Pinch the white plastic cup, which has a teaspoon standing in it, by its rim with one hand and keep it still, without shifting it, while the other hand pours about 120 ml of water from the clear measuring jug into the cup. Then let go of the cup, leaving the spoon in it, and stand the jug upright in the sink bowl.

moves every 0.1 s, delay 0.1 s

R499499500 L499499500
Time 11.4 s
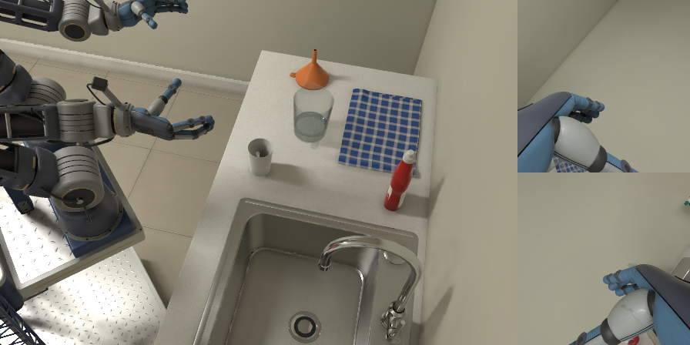C553 R470681425578483560562523425081t513490603i518589604m503590605r489590602e336687408 L451684496583490445445499417081t513510603i518411604m503411605r489410602e320670490

hold
Li501500500r500509501
R500500499 Lm501500500r500536496
Li502500500m502500500r502553473
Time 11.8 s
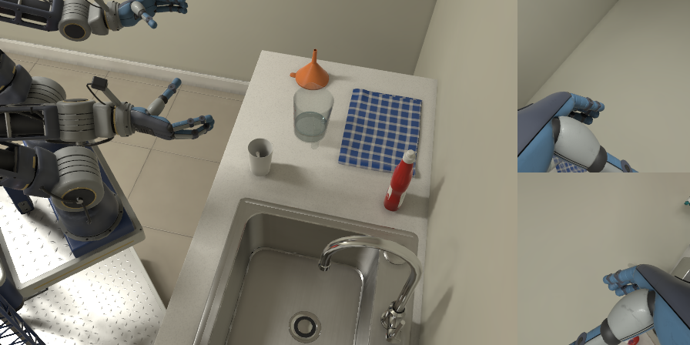C553 R470681425578483560562523425081t513490603i518589604m503590605r489590602e336686408 L451684496583490445445498417081t513510603i518411604m503411605r489416603e320670490

Lr502543457
Lr502519463
hold
Lr500501494
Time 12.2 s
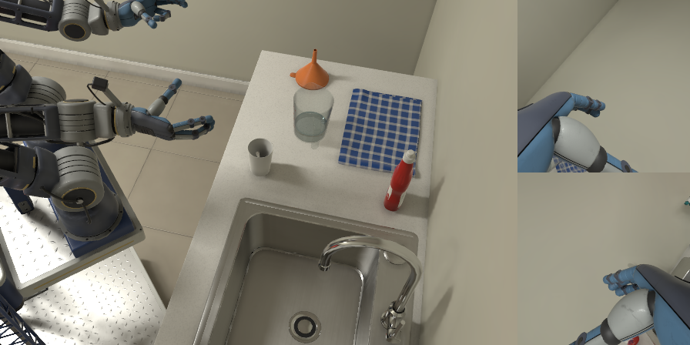C553 R470681425578483560562523425081t513490603i518589604m503590605r489590602e336686408 L451684496583490445445498417081t513510603i520411604m505411605r491467561e320670490

Rt500501500i500499500m500499500r500499500 L500500499t500499500i500501500m500501500r500499496
R503503504499501501500t500510501i500490501m500489500r500489500 L502505499502501501500t500488501i500515501m500512500r500499497
R509510512498501503500t500511503i500493502m500495500r500493500 L505514499506503502500t500488501
R517517521497502505500t500506501i500494501m500496500 L509523499510505503500t500486501i500512500m500512500
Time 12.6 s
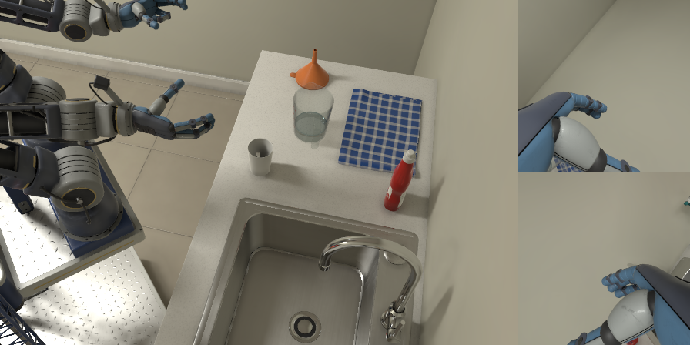C553 R471682426579485559561523424075t513495604i518583605m503583605r490583602e337686409 L452686496582492444444500417072t513504604i520421606m505418605r491466556e321670490

R523522528496503506500t500504500i500498500m500499500r500497500 L512531499514507504500t500487500i500511500m500512500
R526525532496504507500t500515500i500492500m500495500 L514536499516508505500t500488500i500512500m500512500
R527527533495504508500t500500499i500499499m500496500 L515538499517508506500t500488500i500512500m500512500
R528527534495504508500t500506500i500496500m500496500 L516537499517508506500t500489500i500511500m500512500
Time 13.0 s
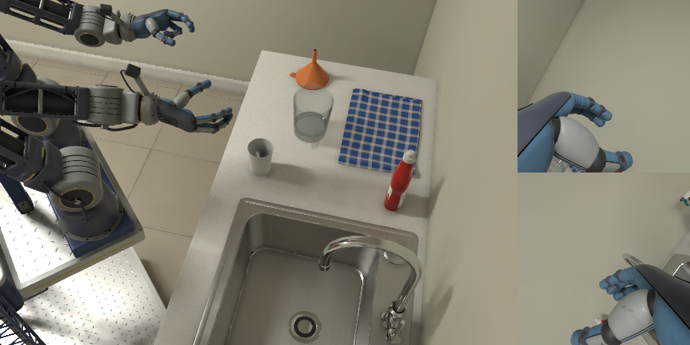C553 R481692438583496556555524420059t513507606i518576606m503580605r490580602e348676418 L457700495576509436435512425042t513488605i520435605m505432605r491466556e331666495

R528527534495503508500t500493499i500503499m500499500e545478524 L516537499516509505500t500490500i500505500m500510500
R528527534495503508500i500502500 L516538498516509505500t500497500i500504500m500506500
R528527534495503507500m500501500 L515538498517508505500t500496500m500503500
R528527534495504507500i500501500 L515538498517508505500t500493498i500506499m500504499r500500499
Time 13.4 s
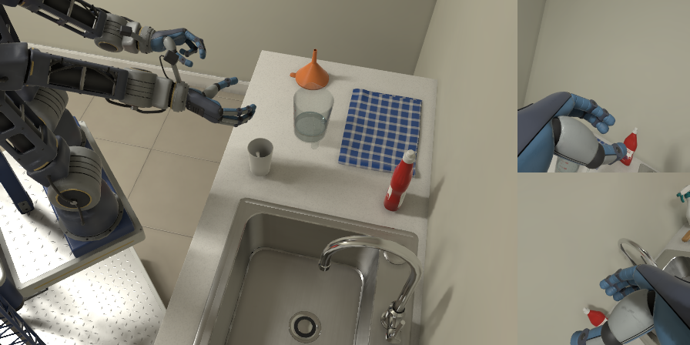C553 R493705453585510551548523416064t513501605i518578605m503578605r490579602e366666429 L464717495566532432425523438023t513479605i520443606m505444605r491466556e349662495

R527527534495504508500 L516538498517508506500t500498500i500501500m500501500
R527527534495504508500 L516537497517508506500
R527528534495503508500 L515537497516509506500
R526529533495504509500 L515538497516509505500
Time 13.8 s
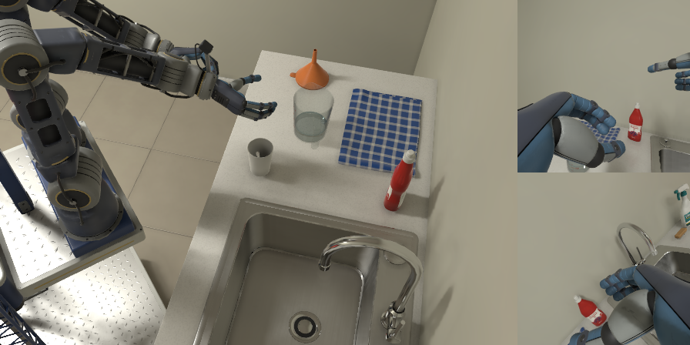C553 R506717468586523545541522411066t512500604i518578605m503579605r490579602e390661435 L471735494554554435416530455019t513476605i520445605m505445605r491466555e368662493

R525530533494504509500 L516538497517508505500
R523532532493504510500 L516538497517508505500
R521534532493505510500 L515537497517508505500
R520535532493505511500 L515538497516508505500
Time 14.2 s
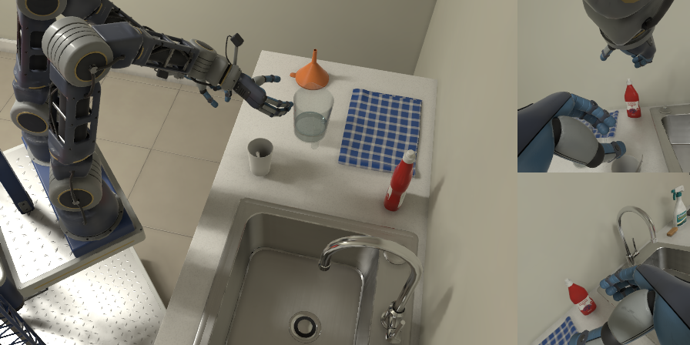C553 R516731482584540537532518407066t512500604i518578605m503579605r490579602e417665441 L477752493541572445409532473019t513477605i520445605m505445605r491466555e386665491

R519536532493505511500 L516538496516508505500
R519536531493505511500 L516537496515507505500
R520536531493505511500 L516536496513506504500
R519536529493505511500 L514532497510505503500e531519489
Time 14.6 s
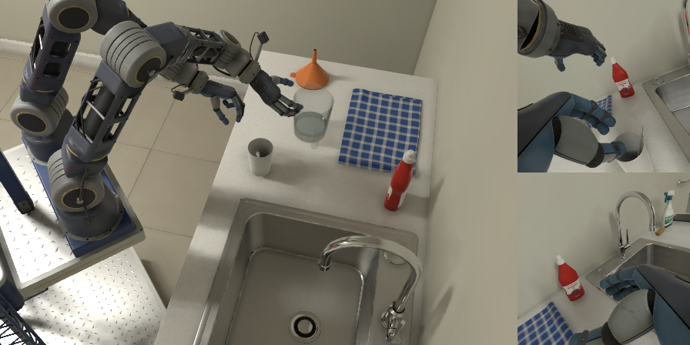C553 R525748495579557525522512403066t512500604i518578605m503579605r490579602e439676452 L484769493530586459405529491019t513477605i520445605m505445605r491466555e402672488

R518536527493505511500 L511526498508504503500
R515535524493505510500 L507516498505502502500
R513535520493505509500
R510531514495504508500
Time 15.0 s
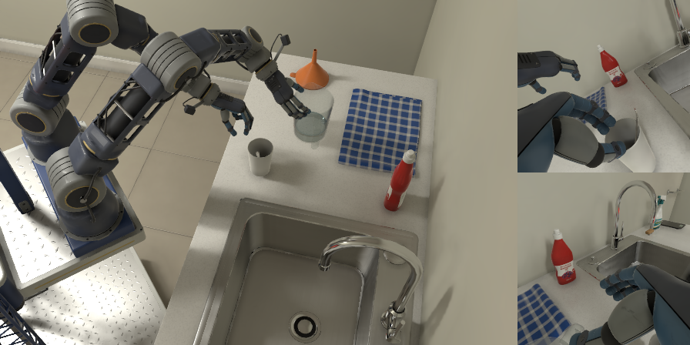C553 R532764506570570512512504401066t512500604i518578605m503579605r490579602e454692465 L489779492524591466403525498019t513477605i520445605m505445605r491466555e412678485

R507524510496503507500
R504514506
R501506502499500501500
R499500500500500500500
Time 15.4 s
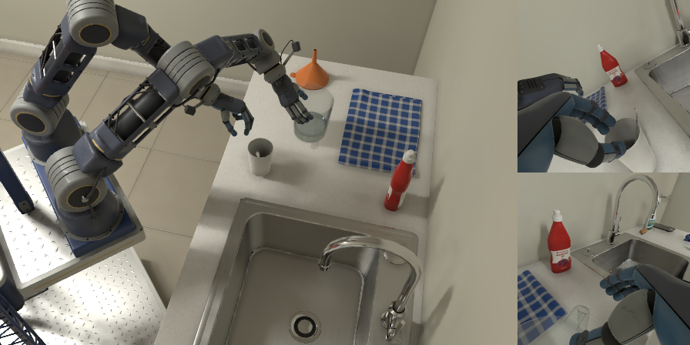C553 R535774510564576505508500400066t512500604i518578605m503579605r490579602e460705472 L489779492525591466403525498019t513477605i520445605m505445605r491466555e412678485

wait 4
R499498499
R499497499 L499498499
hold
hold
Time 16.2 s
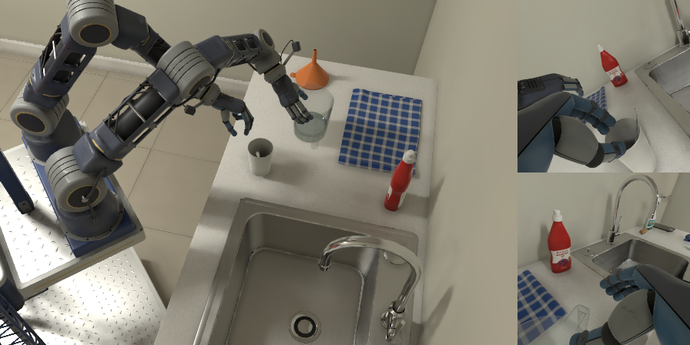C553 R535773510564577505508500400066t512500604i518578605m503579605r490579602e460705473 L489779492525591466403525498019t513477605i520445605m505445605r491466555e412678485

R499500499 L499500499
R503505498 L503505498
R508511496500501500500 L507511497
R511516495500502500500 L510517496501501499500
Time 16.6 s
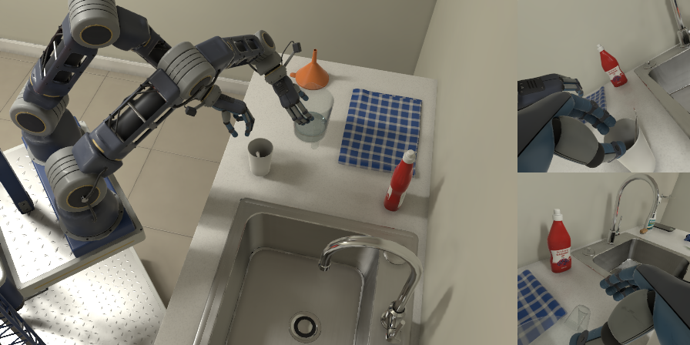C553 R536775509564577505508500400066t512500604i518578605m503579605r490579602e460705473 L490780492525591466403525498019t513477605i520445605m505445605r491466555e413679485

R512518496500502500500 L510520496
R510519497 L507520497
R506518498 L503518499
R503517499 L501517500
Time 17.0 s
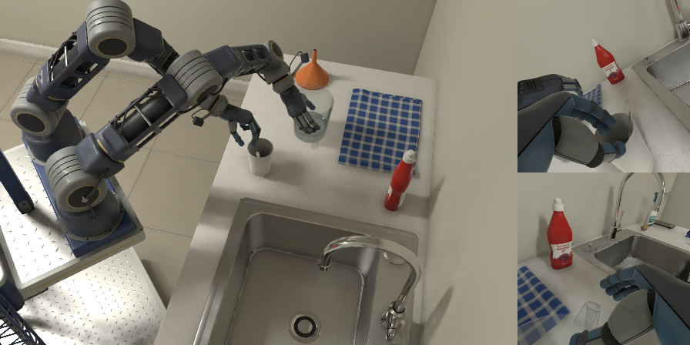C553 R541783508564577504506500400066t512500604i518578605m503579605r490579602e464712474 L494789491525591466403526499019t513477605i520445605m505445605r491466555e420685483

R503515500 L501516500e514514496
R503513500 L501514500e512512495
R502509500 L500510500
R500505500 L499505499
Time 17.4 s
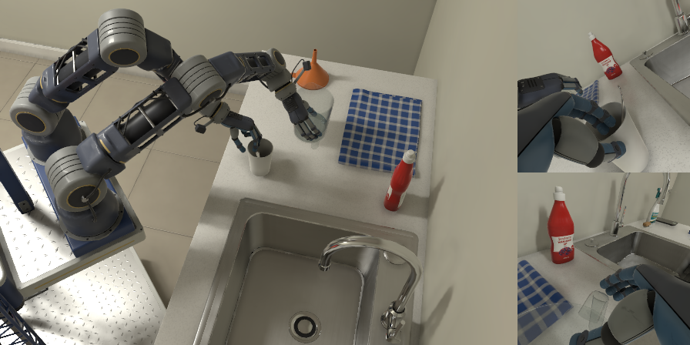C553 R543790508564577504506500400066t512500604i518578605m503579605r490579602e466717475 L494795491525591467403526499019t513477605i520445605m505445605r491466555e426691482

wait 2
L499499500
Rt500505500i500495500m500495500r500495500 Lt500494500i500505500m500505500
hold
Rt500505500i500495500m500495500r500495500 Lt500494500i500506500m500506500
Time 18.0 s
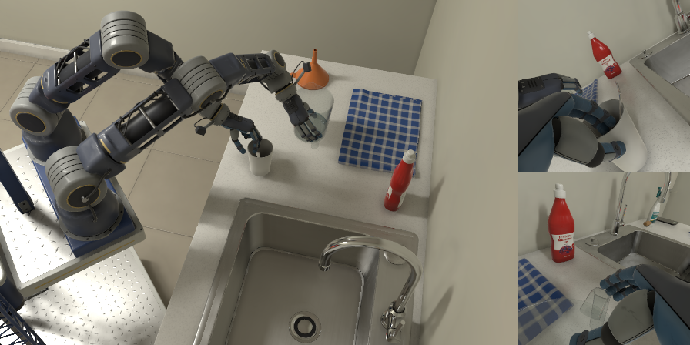C553 R543791508564577504506500400064t513501604i518577605m503578605r490578602e466718476 L494796491525591467404526499017t513476605i520446606m505446606r491466555e427692482

Rt500505500i500495500m500495500r500495500 Lt500494500i500506500m500506500
Rt500505500i500495500m500495500r500495500 Lt500494500i500506500m500506500
Rt500504500i500495500m500495500r500495500 Lt500494500i500506500m500506500
Rt500504500i500495500m500495500r500495500 Lt500497499i500502499m500501499
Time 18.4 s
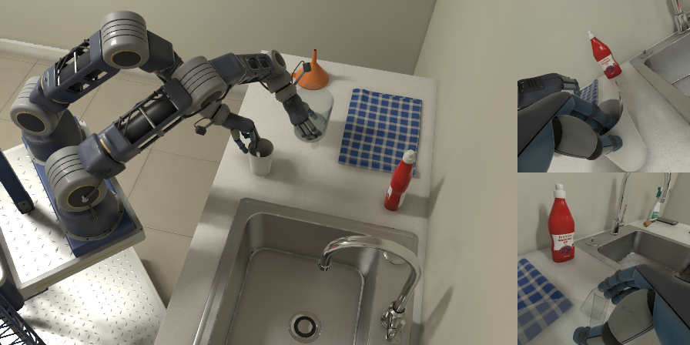C553 R543790508564577504506500400049t513508604i518570605m503570605r490570602e466718476 L494796491525591467404526499002t513468605i520454606m505454606r491466555e427692482

Rt500504500i500495500m500495500r500495500 Lt500493497i499504498m500502498r500500499
Rt500499500i500500499m500498500r500495500 Li499504498r500500497
Rt500503500i500498500r500496500 Lt501493497i499501498
Rt500505500i500497500 Lt502493498i500499499r500500498
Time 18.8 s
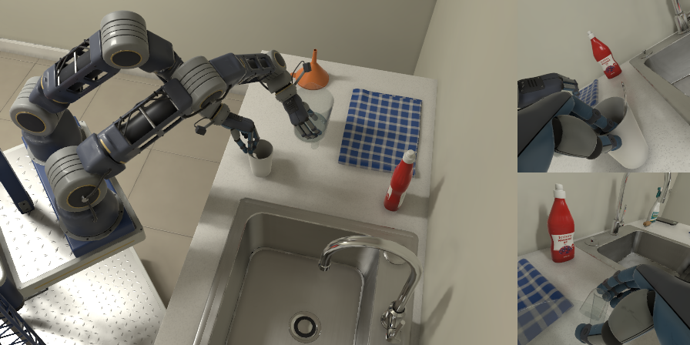C553 R543790508564577504506500400045t513510604i518567605m503567606r490564602e466718476 L494796491525591467403526499000t512468605i520457606m505455605r491466553e427692482

Rt500506499i500496500m500498499r500498500 Lr500500498
Rm500497499r500498500
Rt500505500i500496500 Lt500496499i499503499r500499498
Lt500497499r500499499
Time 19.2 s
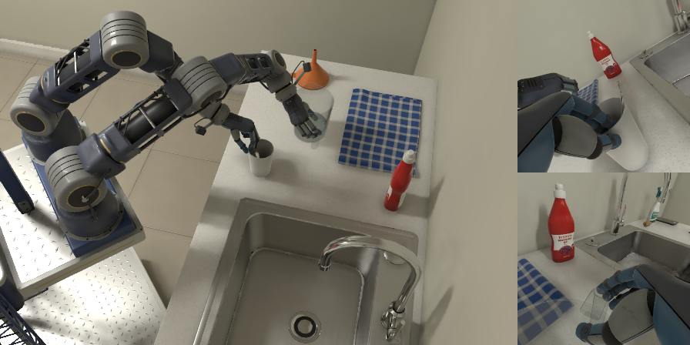C553 R543790508564577504506500400043t513512604i518567605m503567605r490562602e466718476 L494796491525591467403526499000t513467604i520454605m506454605r491466551e427692482

Rt500508500i500494500m500496500
Rt501518497i499489498m500493499 Li500502499
Rt502528493i499483497m500490498 Lr500500501
R499498500t502530491i499481496m500489497
R499495499t502528492r500498500
